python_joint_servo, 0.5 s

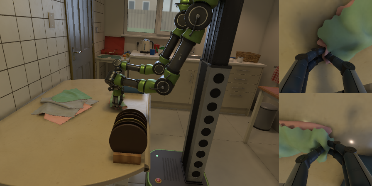R joints 6 14 81 39 -108 76, 532 -200 811, 0 0 -100, 27 -96 0, 0, tips 0 -7 146, 12 10 147, -12 9 147. L joints -18 13 80 40 -99 84, 490 16 799, 0 -1 -100, -47 -88 1, 0, tips 0 5 145, 12 -8 146, -12 -8 146. Torso joints 656. Base. Camera 305 1119 1342, 3 -93 -36, -100 -6 6
right.servo_j([0.102, 0.245, 1.410, 0.680, -1.877, 1.327])
right.gripper.move(0.000)
right.move_thumb(0.000, -0.007, 0.146)
right.move_index(0.012, 0.010, 0.147)
right.move_middle(-0.012, 0.009, 0.147)
left.servo_j([-0.307, 0.223, 1.404, 0.705, -1.728, 1.467])
left.gripper.move(0.000)
left.move_thumb(0.000, 0.005, 0.145)
left.move_index(0.012, -0.008, 0.146)
left.move_middle(-0.012, -0.008, 0.146)
torso.move(0.656)
base.move(0.000, 0.000, 0.000)

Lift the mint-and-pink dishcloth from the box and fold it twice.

right.servo_j([0.101, 0.247, 1.407, 0.679, -1.877, 1.327])
right.move_thumb(0.000, 0.018, 0.132)
right.move_index(0.012, -0.008, 0.138)
right.move_middle(-0.012, -0.012, 0.137)
left.servo_j([-0.253, 0.243, 1.320, 0.806, -1.736, 1.401])
left.move_thumb(0.000, -0.018, 0.131)
left.move_index(0.012, 0.010, 0.137)
left.move_middle(-0.012, 0.011, 0.137)
